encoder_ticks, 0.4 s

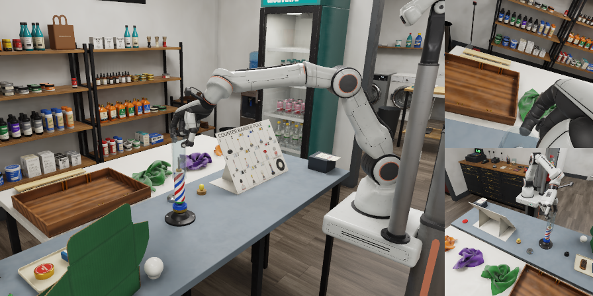R joints -43 25 72 -46 60 59, 654 466 312, 9 28 -96, 97 -24 2, 30, tips 23 31 160, 23 101 160, 9 64 89, -14 61 80, -31 59 72. Torso joints 530. Base. Camera -285 1297 714, 62 -72 -32, -75 -66 1
1560,2327,2873,1526,2735,2714,30,23,31,160,23,101,160,9,64,89,-14,61,80,-31,59,72,530,0,0,2048

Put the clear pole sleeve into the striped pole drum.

1561,2340,2964,1508,2628,2820,15,24,38,158,23,95,159,9,63,89,-14,61,79,-30,59,72,530,0,0,2048
